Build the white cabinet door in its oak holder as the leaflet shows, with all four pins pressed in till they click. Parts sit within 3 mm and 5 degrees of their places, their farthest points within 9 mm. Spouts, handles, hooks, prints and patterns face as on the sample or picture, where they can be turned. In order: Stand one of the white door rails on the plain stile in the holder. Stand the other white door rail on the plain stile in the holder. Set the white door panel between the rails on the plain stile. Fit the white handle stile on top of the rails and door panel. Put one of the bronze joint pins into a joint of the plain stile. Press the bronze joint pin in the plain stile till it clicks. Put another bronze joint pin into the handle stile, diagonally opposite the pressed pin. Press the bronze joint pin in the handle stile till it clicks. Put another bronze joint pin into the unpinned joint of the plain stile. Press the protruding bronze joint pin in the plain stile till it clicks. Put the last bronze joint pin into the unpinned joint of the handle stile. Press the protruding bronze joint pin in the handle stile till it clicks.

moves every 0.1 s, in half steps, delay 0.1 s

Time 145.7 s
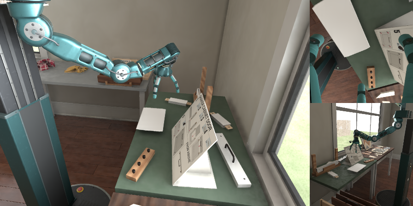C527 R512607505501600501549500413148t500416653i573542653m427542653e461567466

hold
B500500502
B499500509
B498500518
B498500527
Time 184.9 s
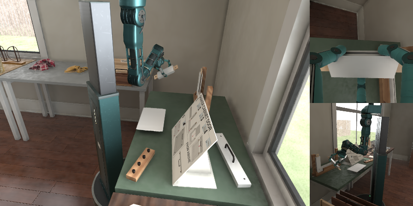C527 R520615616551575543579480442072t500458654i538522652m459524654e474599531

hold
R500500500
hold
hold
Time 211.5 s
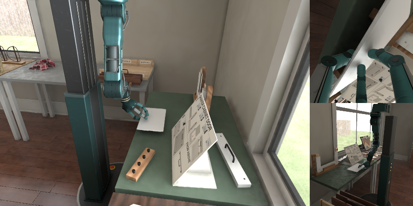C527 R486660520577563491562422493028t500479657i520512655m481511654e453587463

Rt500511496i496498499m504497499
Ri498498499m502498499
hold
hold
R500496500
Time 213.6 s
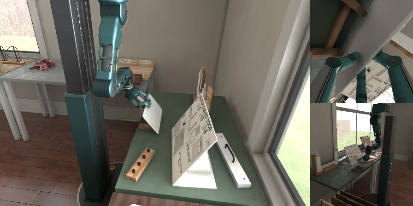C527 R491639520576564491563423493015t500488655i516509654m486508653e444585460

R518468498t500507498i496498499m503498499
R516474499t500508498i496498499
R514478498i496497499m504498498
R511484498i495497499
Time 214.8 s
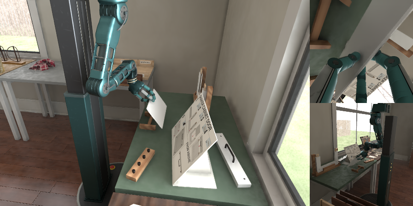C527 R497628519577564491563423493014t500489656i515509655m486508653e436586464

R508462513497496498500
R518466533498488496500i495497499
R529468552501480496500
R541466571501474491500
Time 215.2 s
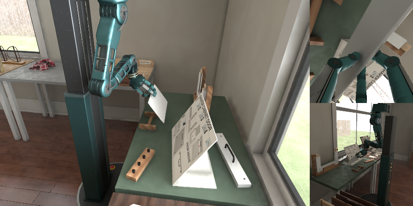C527 R500620524578562495562422498013t500489656i515509656m486508653e439589471

R549462586501468488500
R556458594500464486500
R559454593500462483500
R560450592498460482500
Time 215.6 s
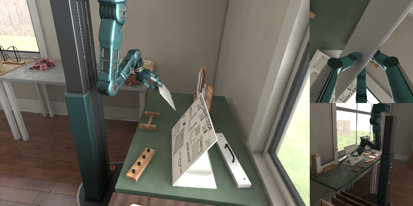C527 R511611543582555515554417511013t500489656i515508656m486508653e445594486

R561448590496458482500
R564448589491456479500
R566448586486454478500
R567450582481452479500
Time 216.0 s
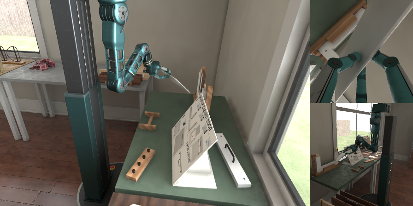C527 R523602561581546536538412527013t500489656i515508656m486508653e452595499

R568454577478452479500
R565462568474452482500
R563466559470452484500
R560468550467454484500
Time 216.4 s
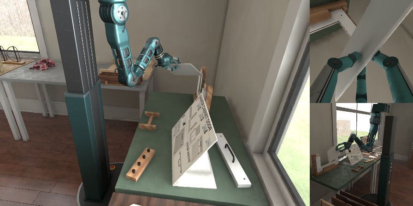C527 R538592578571543556511415551013t500489656i514508656m486508653e466593515

R558470543466454486500
R553474535465454487500
R554472528466456489500
R553472518465456490500
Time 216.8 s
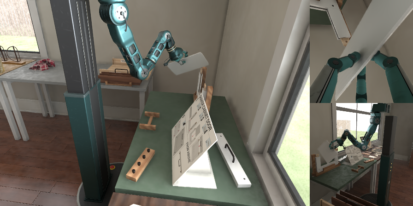C527 R550586588554552566482431570013t500489656i514508656m486508653e480586527

R549470510464456489500
R544468504463456491500
R543466498463456493500
R541466490463456493500
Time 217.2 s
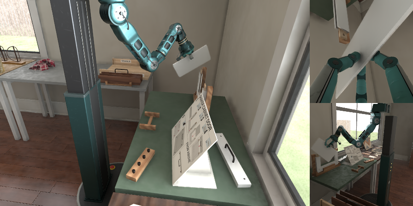C527 R561580591536567565454453575013t500489656i514508656m486508653e494576534

R539466483463456493500
R535466475462456495500
R534464470462458495500
R533464464462458495500
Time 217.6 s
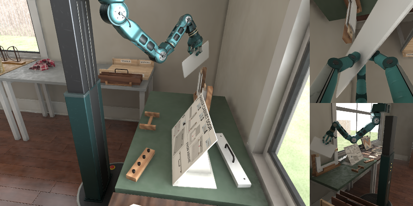C527 R569573587519583552429475566012t500489656i514508656m486508653e506564539

R531464460461458497500
R527468455461458499500
R525470454462460498500
R526474457467462499500
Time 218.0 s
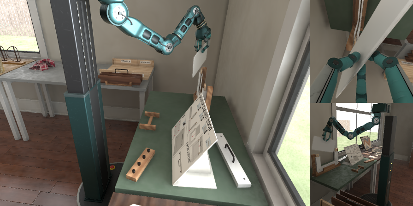C527 R575566578507595530411492544012t500489656i513508656m486508653e514553541

R523482460468466500500
R518492464473472500500
R515504469478478499500
R509520480486486500500
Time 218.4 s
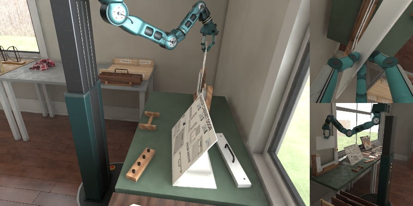C527 R580563569502600507402500521012t500489656i513508656m486508652e518546541

R505534489493492500500
R501532496497496500500
R500524497
R500512500
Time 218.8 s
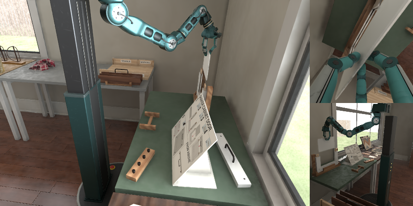C527 R582569566501600500401501513012t500489656i513508656m486508652e517550539

hold
hold
hold
R494506501503500500500
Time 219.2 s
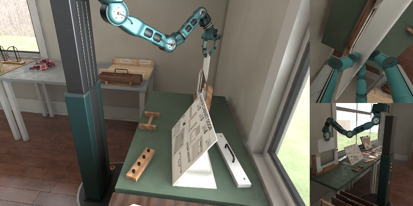C527 R582570566501600500401501513012t500489656i513508656m486508652e517550539

R492516501506500499500
R493528503
R497532500
R497530500502500501500
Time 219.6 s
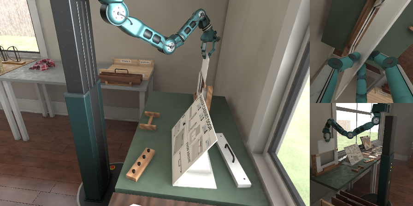C527 R581575566502600503401501513012t500489656i513508656m486508652e515554538

R500522500
R500512500
hold
hold
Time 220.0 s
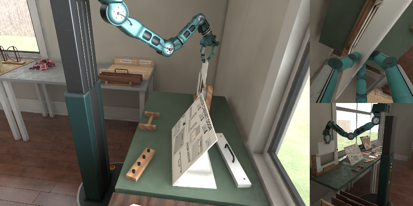C527 R581579566501600504401501514012t500489656i513508656m487508652e514556537

hold
hold
R498502499
R500508497
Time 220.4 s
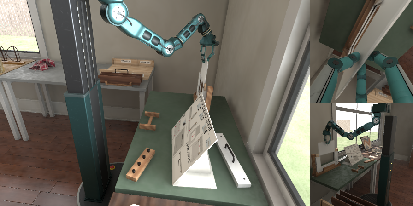C527 R581579566501600504401501514012t500489656i513508656m487508652e514556537

R501510498500500497500
R500510500
R497512500
R498514499
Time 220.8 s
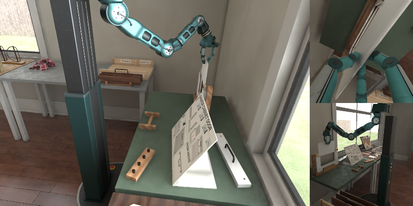C527 R581581566502600503401502514012t500489656i513508656m487508652e513557537

R500508500
R500502500
hold
hold
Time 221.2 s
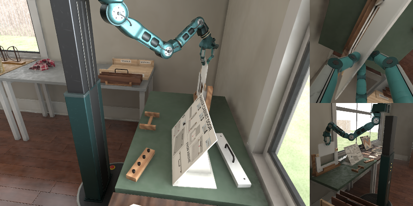C527 R581583566502600503401502514012t500489656i513508656m487508652e513558536

R500508500
R500520500
R498536499
R498548499
R500556500
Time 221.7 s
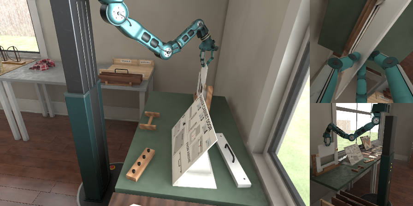C527 R581588566502600503401502514012t500489656i513508656m487508652e512560536

R500560500
R500562500
R500562500
R500556500
